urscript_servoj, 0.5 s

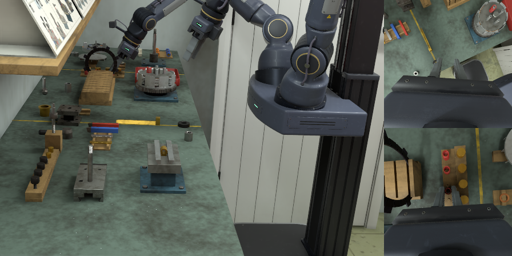R joints 16 49 20 83 -66 31 41, 658 -238 26, 50 0 -86, 0 -100 0, 17. L joints -27 0 -29 114 -7 45 -33, 428 237 194, 36 -22 -91, -51 -86 1, 30. Torso joints 503. Base. Camera 606 1759 507, -12 -94 -33, -99 11 7
servoj([0.2840, 0.8529, 0.3568, 1.4534, -1.1597, 0.5489, 0.7220]) # right
rq_move(216) # right
servoj([-0.4637, 0.0045, -0.5114, 1.9879, -0.1221, 0.7776, -0.5763]) # left
rq_move(186) # left
set_torso([0.503])
set_base([0.000, 0.000, 0.0000])

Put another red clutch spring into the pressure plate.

servoj([0.2761, 0.7898, 0.3802, 1.4860, -1.1209, 0.5876, 0.7056]) # right
rq_move(255) # right
